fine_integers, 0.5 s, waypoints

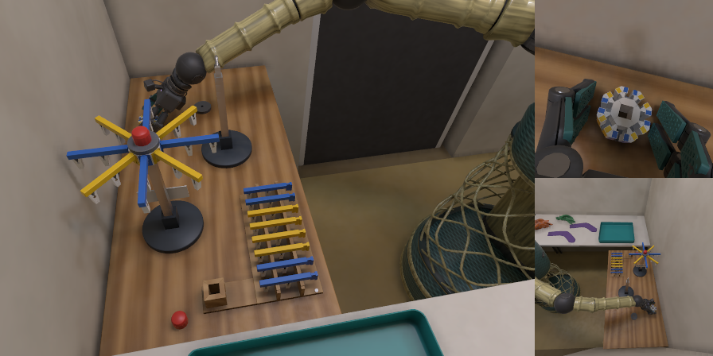R 1070 -637 751, 65 -19 -74, -28 -96 1, 76. Base. Camera 1056 314 1497, -24 -60 -76, -93 37 0
107030,-63683,75067,28022,-3962,10870,7595,0,0,0

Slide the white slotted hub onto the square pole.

107072,-63766,74988,27974,-4076,11042,4792,3,1,7
